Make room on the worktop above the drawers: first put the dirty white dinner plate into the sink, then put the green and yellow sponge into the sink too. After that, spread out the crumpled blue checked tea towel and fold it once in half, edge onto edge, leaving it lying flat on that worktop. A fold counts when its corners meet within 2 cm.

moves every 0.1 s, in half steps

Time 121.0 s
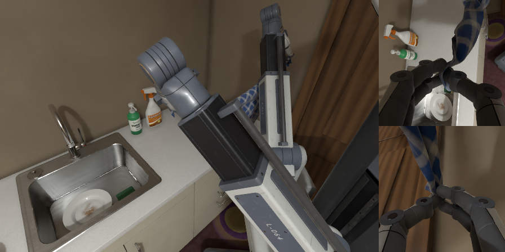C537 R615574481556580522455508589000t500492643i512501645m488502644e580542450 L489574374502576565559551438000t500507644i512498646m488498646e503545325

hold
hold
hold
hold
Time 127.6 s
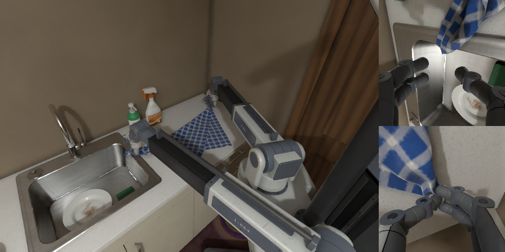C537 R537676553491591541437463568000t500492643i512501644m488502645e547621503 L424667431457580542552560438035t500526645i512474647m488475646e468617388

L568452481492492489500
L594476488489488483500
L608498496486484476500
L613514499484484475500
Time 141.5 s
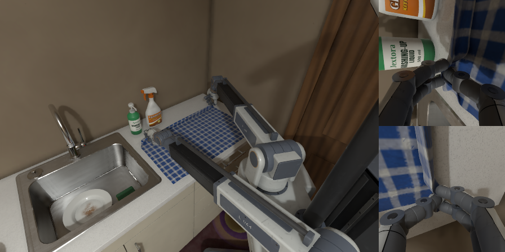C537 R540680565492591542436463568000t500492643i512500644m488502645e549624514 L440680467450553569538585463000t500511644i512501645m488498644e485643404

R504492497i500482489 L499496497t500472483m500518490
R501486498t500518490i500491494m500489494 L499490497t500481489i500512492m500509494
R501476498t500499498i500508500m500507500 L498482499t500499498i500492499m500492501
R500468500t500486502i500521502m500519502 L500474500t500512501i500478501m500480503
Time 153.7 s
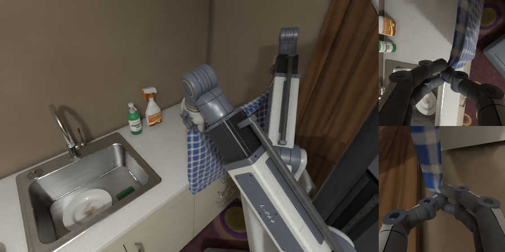C537 R615598482524590536439486578000t500497640i512506645m488505644e596561441 L502598384495587549563541434000t500509644i512498645m488497645e520563340

R497568571500486516500 L496568573477492517500
R488552596497490510500 L488552596479494513500
R475546598499492506500 L474546600485496510500
R455546589502494505500 L457544590493498508500
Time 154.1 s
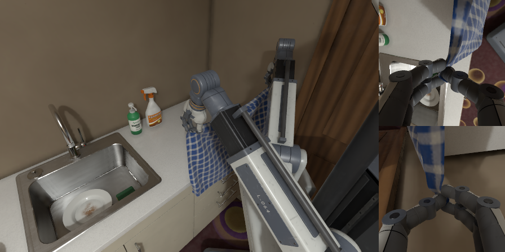C537 R613613499511592537434479572000t500497640i512506645m488505644e600570456 L499614401482592534562538431000t500509644i512498645m488497645e522570361

R441548577504496505500 L442546580499498506500
R429548570506498506500 L431548571503498506500
R425546568508498507500 L425548568505498507500
R422544566510498508500 L422544566510500508500
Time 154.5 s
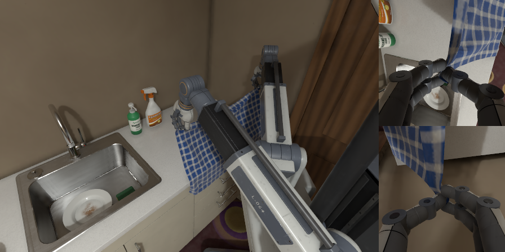C537 R600624515507591540434474570000t500497640i512506645m488505644e592578468 L487624418478591534561540432000t500509644i512498645m488497645e513577377

R422542566510498508500 L422542566513500510500
R420538565510498508500 L420538565514500512500
R419536567510498508500 L420536565516498513500
R417534566510498508500 L417534566517498514500
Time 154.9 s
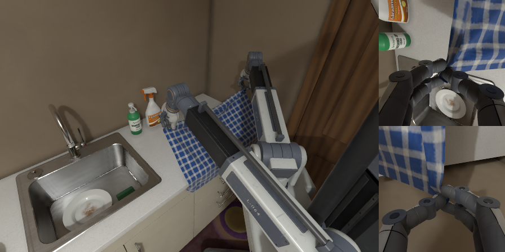C537 R586632528503589545434468568000t500497641i512506645m488505644e581586478 L473632430472587540558549435000t500509644i512498645m488497645e502587387

R417534566511498509500 L416534565520500518500
R417532566511498509500 L414532564520500518500
R417532566511498509500 L415532563520500518500
R416532565510498508500 L416530565520498518500
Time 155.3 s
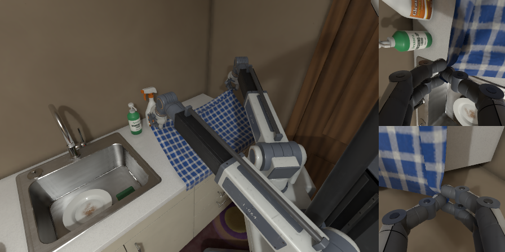C537 R567640545497586552435459564000t500497641i512506645m488505644e570594489 L454641447462577551552564443000t500509644i512498645m488497645e491597395

R421530559510498508500 L421528559519498515500
R452518533504498505500 L451518530506500506500
R490506497497498501500 L485504494492500493500
R526492462489500499500 L523488462479500484500
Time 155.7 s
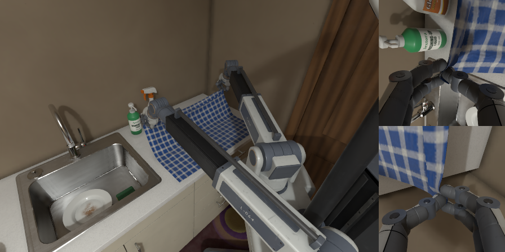C537 R556645552494584553436456563000t500497641i512506645m488505644e562598495 L443646455459573554549568445000t500509644i512498645m488497645e484603401

R547486444486500497500 L544484445473500478500
R558492436481500494500 L557492438470500476500
R560506437478500495500 L557506438469500474500
R560524437473502494500 L557524438467500473500
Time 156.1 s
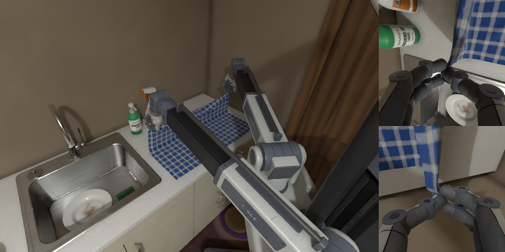C537 R567645540497590543435466568000t500497641i512506645m488505644e569595490 L453645443471588538558547434000t500509644i512498645m488497645e486595399

R560538437471502495500 L556538437467500473500
R557554438465500497500 L556554437468500475500
R556564440463500497500 L556566437468500475500
R554570443463500497500m500481489 L554572441470500476500
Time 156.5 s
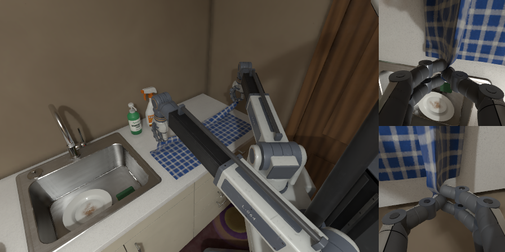C537 R578655527498598521435483574000t500497641i512506645m488505644e578600490 L465656429487598517564521426000t500508644i512498645m488497645e487599399

R552566447465500497500 L546568446471500477500
R539552458474500497500 L535552458477500483500
R525534471483500497500 L524532472485500490500
R512514486489500499500 L513516484494500494500
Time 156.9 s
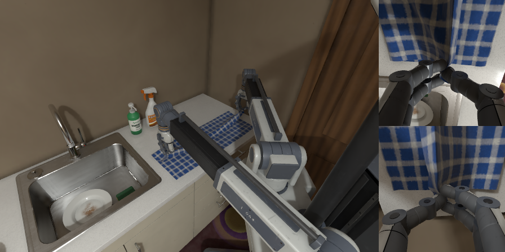C537 R586667518500600502434498575000t500497640i512506645m488505644e584609491 L473667420499600501565501424000t500508643i512498645m488497645e488608399

R506502494
hold
hold
hold
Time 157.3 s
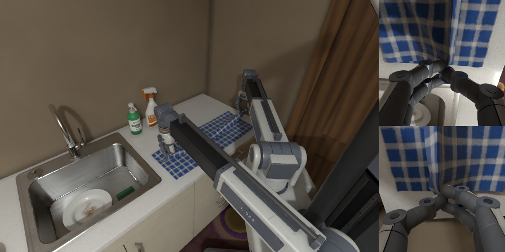C537 R587668517500600500434500576000t500497640i512506645m488505644e584609492 L473668420500600500566500424000t500508643i512498646m488497645e488608399

hold
L501496498
L501494498
hold
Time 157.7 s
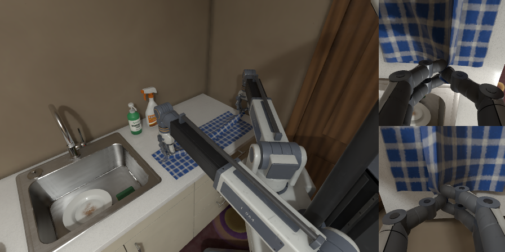C537 R587667517500600500434500576000t500497640i512506645m488505644e584609492 L473668420500600500566500424000t500508643i512498646m488497645e488608399

hold
hold
hold
hold
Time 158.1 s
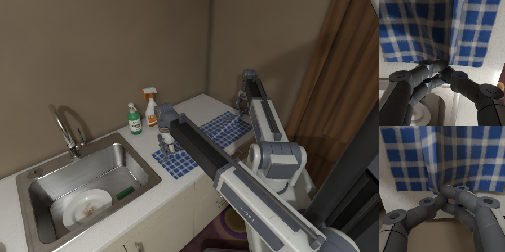C537 R587667517500600500434500576000t500497640i512506645m488505644e584609492 L473668420500600500566500424000t500508643i512498646m488497645e488608399

hold
hold
hold
R508502490 L507502492
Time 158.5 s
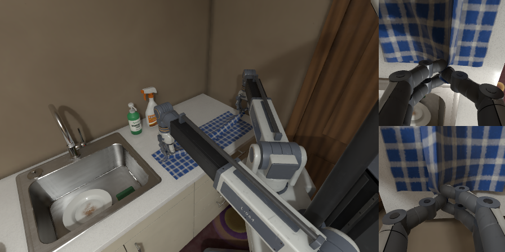C537 R587667517500600500434500576000t500497640i512506645m488505644e584609492 L473668420500600500566500424000t500508643i512498646m488497645e488608399

R516508479 L515510481
R532518463 L527520467
R542526453 L539526455
R546532446 L543534451
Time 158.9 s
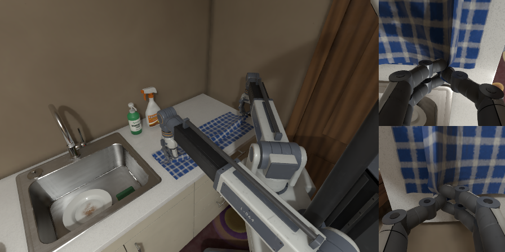C537 R592671511500600500434500576000t500497640i512506645m488505644e589612486 L478671414500600500566500424000t500508643i512498646m488497645e493611393

R544536449 L540538453498500499500
R528540465 L524540470
R512538486 L510538487
R501530498 L501532498
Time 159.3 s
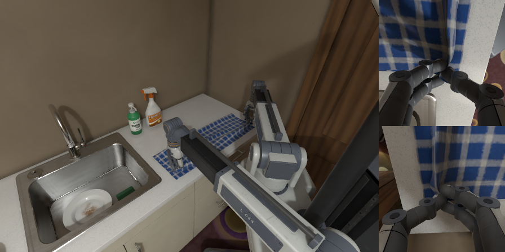C537 R598680504500600500434500576000t500497640i512506645m488505644e593619479 L483680408500600500566500424000t500508643i512498646m488497645e498618387

R499518502 L499520502
R498508499
L499500497
hold
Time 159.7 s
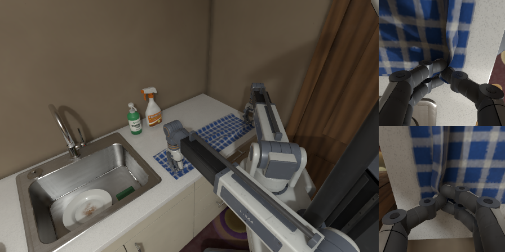C537 R598682505500600500434500576000t500497640i512506645m488505644e593622480 L483683408500600500565499424000t500508643i512498646m488497645e497621388

hold
R505492496 L504494497
R508488493 L507490495
R515494490 L514492492
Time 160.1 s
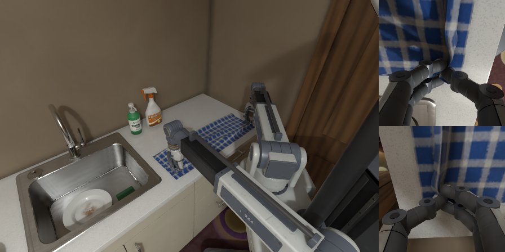C537 R598682504500600500434500576000t500497640i512506645m488505644e594621479 L483682408500600500565499424000t500508643i512498646m488497645e498620387

R518502487 L515500490
R515508490 L511508492
R506508497 L505510496
R500504500 L501506498
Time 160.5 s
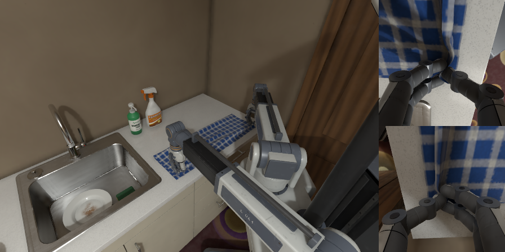C537 R601683503500600500434500575000t500497640i512506645m488505644e596622478 L486683407500600500566499424000t500508643i512498646m488497645e500621386

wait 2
Lt500473483m500521488
Rt500512493i500488493m500489493 Lt500481490i500513492m500512493
Rt500495501i500503499m500504499 Lt500499498i500495498m500495499
Rt500482505i500514502m500515502 Lt500512502i500483501m500483501
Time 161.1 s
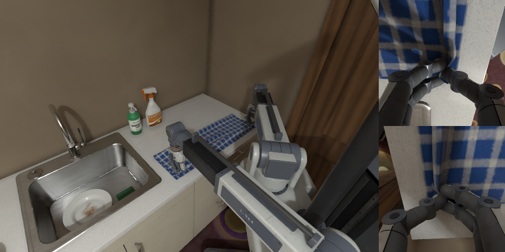C537 R601683503500600500434500576000t500497640i512507644m488506644e596622478 L486683407500600500565499424000t500508643i512496645m488496645e500622386

Rt500479505i500516502m500517502 Lt500516502i500481501m500482501
Rt500483504i500513502m500514502 Lt500515503m500485502
Rt500493501i500506501m500506501 Lt500506501i500493501m500494501
Rt500499500i500501500
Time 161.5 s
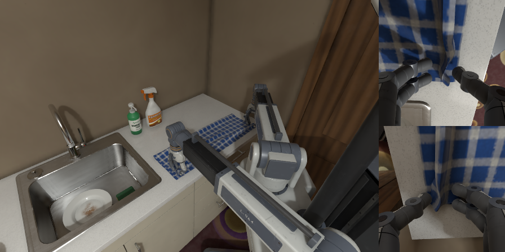C537 R601683503500600500434500576027t500477645i512522647m488522646e596622478 L486683407500600500565499424027t500523646i512479646m488479646e500622386

Rt500499500i500502500m500501500 Lt500501500i500498500m500498500
R501488498m500501500 L498488499
R501474498i500501500 L499474497i500499500
R503452499 L498452495
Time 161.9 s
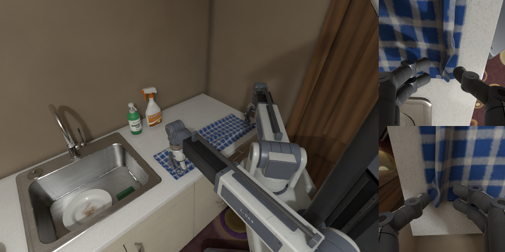C537 R601680503500600500434500576029t500476645i512523647m488523646e596621478 L485680407500600500565499424030t500524646i512477647m488477646e500620386

R507434499 L499436490
R520420504 L491422479
R532418509 L487418470
R529432509 L487432470
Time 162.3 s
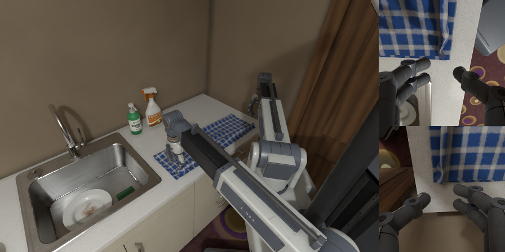C537 R605665504500600500434500576029t500476645i512523647m488523646e599609479 L484665403500600500566500424030t500524646i512477647m488477646e499608383

R519454506 L489456478
R510478503 L495478488
hold
hold
hold
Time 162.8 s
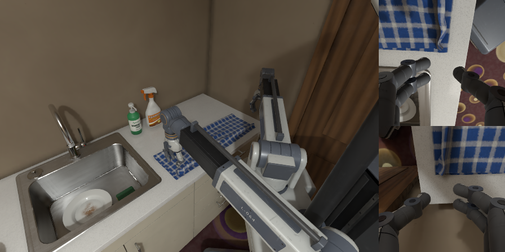C537 R607661505500600500434500576029t500476645i512523647m488523646e601604481 L483661401500600500566499424030t500524646i512477647m488477646e497603381

L500508500
L503522504
L506542510
L511558513
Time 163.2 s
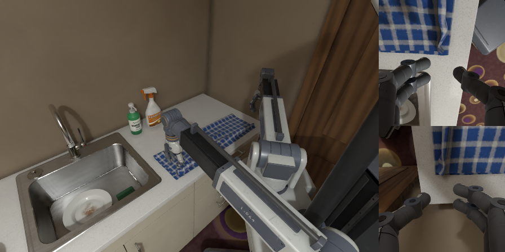C537 R607661505500600500434500576029t500476645i512523647m488523646e601604481 L483666402500600499566499424030t500524646i512477647m488477646e498607382

L511566513
L508564511
L503554506
L502542501
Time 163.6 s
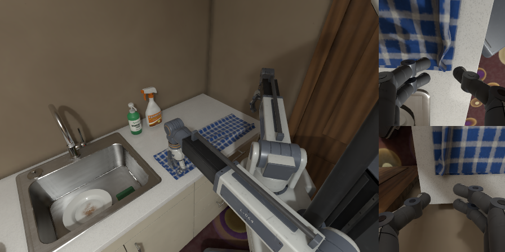C537 R607661505500600500434500576029t500476645i512523647m488523646e601604481 L485679405500600499565499424030t500524646i512477647m488477646e499618384

L501528498
L499518497
hold
hold
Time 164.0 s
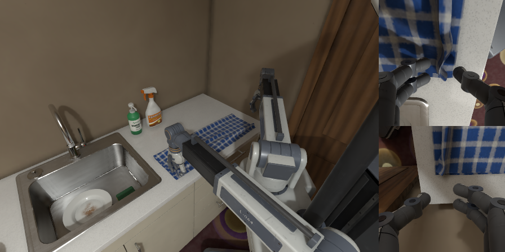C537 R607661505500600500434500576029t500476645i512523647m488523646e601604481 L485684404500600499565499424030t500524646i512477647m488477646e499622384

L501498498
Lt500495500i500505500m500505500
hold
Lt500495500i500505500
Lt500495500i500505500m500505500
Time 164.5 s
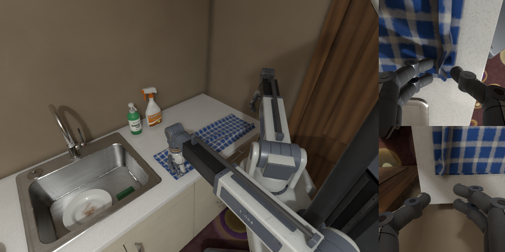C537 R607661505500600500434500576029t500476645i512523647m488523646e601604481 L485684404500600500565499424021t500519646i512481647m488481646e499622384

Lt500495500i500505500m500505500
Lt500495500i500505500m500505500
Lt500495500i500505500m500505500
Lt500495500i500505500m500505500
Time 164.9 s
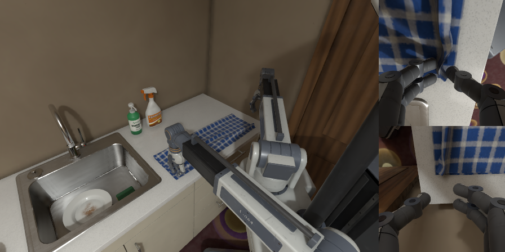C537 R607661505500600500434500576029t500476645i512523647m488523646e601604481 L485684404500600500565499424009t500513646i512487647m488486647e499622384

Lt500495500i500505500m500505500
Lt500495500i500506500m500505500
Lt500495500i500506500m500505500
Lt500495500i500506500m500505500
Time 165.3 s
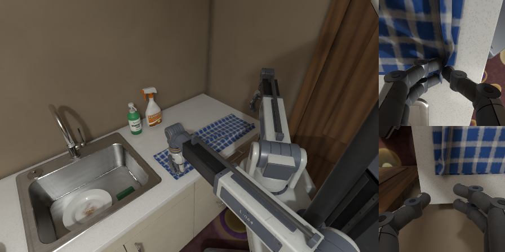C537 R607661505500600500434500576029t500476645i512523647m488523646e601604481 L485684404500600500565499424000t500508646i512492647m488492647e499622384

Lt500494500i500507500m500506500
Lt500495499i500507499m500507499
Lt500496498i500504498m500505499
Lt500483492i500514493m500513494
Lt500472483i500523487m500522488
Lt500464475i500530482m500528483
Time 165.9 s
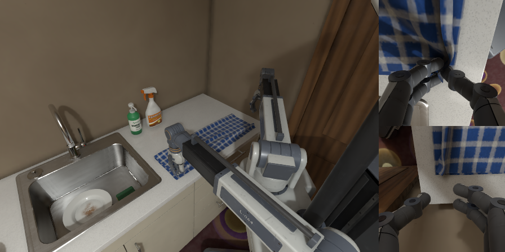C537 R607661505500600500434500576029t500476645i512523647m488523646e601604481 L485684404500600500565499424000t500506646i512495648m488495647e499622384

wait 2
Lt500466476
L499494497
L500486496
L503484490
L506490481
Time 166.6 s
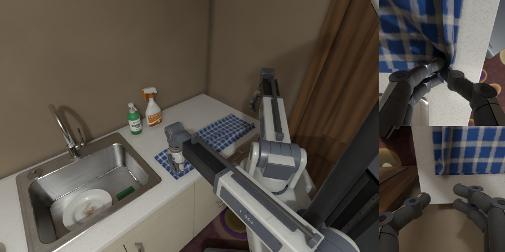C537 R607661505500600500434500576029t500476645i512523647m488523646e601604481 L485682404500600500566500424000t500506646i512495648m488495647e500620383

L507498479
L505504487
L500506496
R501496498 L499504497
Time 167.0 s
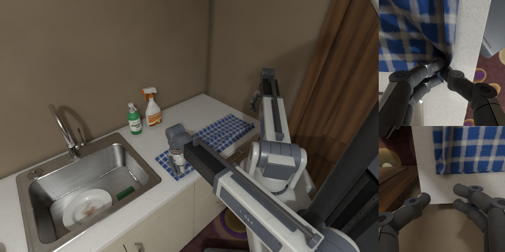C537 R607661505500600500434500576029t500476645i512523647m488523646e601604481 L486683401500600500566499424000t500506646i512495648m488495647e500621381

hold
L501498498
hold
Lt500470479i500525485m500524486
Lt500487491i500509493m500509494
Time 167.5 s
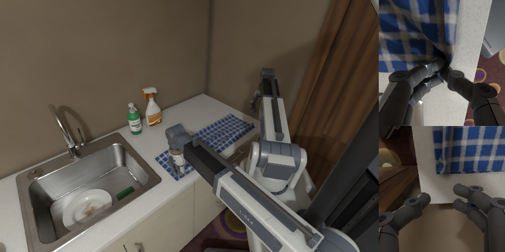C537 R607661505500600500434500576029t500476645i512523647m488523646e601604481 L486683401500600500566499424000t500506646i512495648m488495647e500621381

Lt500508498i500491498m500491499
Lt500516500i500484500m500485500
Lt500518500i500483500m500483500
Lt500512501i500489501m500489501
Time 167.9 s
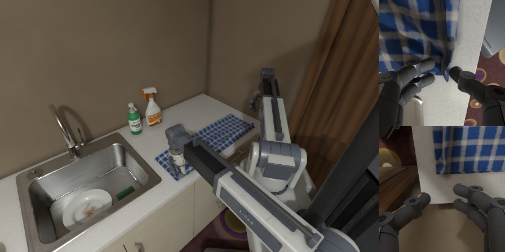C537 R607661505500600500434500576029t500476645i512523647m488523646e601604481 L486683401500600500566499424023t500521645i512481646m488481646e500621381

Lt500504500i500496500m500496500
hold
L501492498t500501500i500498500m500498500
L501482498
L499466497
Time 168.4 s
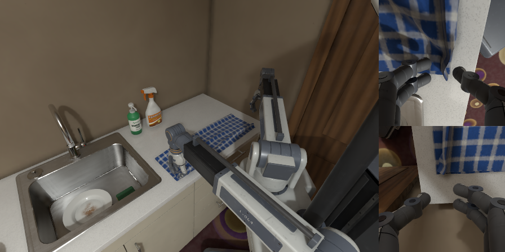C537 R607661505500600500434500576029t500476645i512523647m488523646e601604481 L486681401500600500565499424029t500524645i512478647m488477647e501620381

L498448495
L494430490
L488418480
L486426476
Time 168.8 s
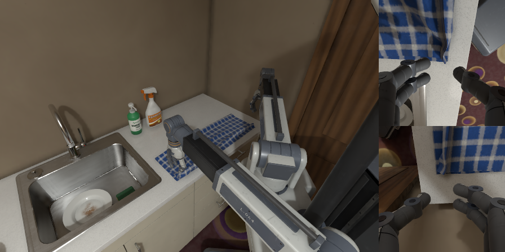C537 R607661505500600500434500576029t500476645i512523647m488523646e601604481 L485669400500600500565500424030t500524645i512477647m488477647e499610380

L488446480
L493468487
hold
hold
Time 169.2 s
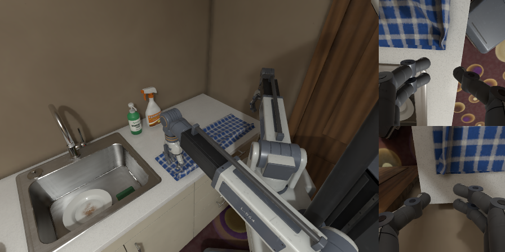C537 R607661505500600500434500576029t500476645i512523647m488523646e601604481 L483661397500600500566500424030t500524645i512477647m488477647e498603377

hold
hold
hold
hold
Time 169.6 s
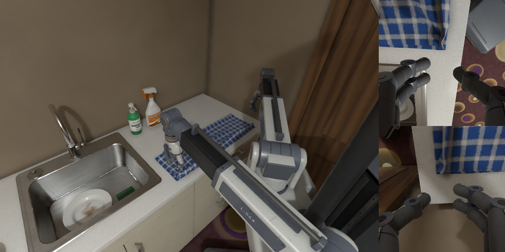C537 R607661505500600500434500576029t500476645i512523647m488523646e601604481 L483661397500600500566499424030t500524645i512477647m488477647e498604378

hold
hold
hold
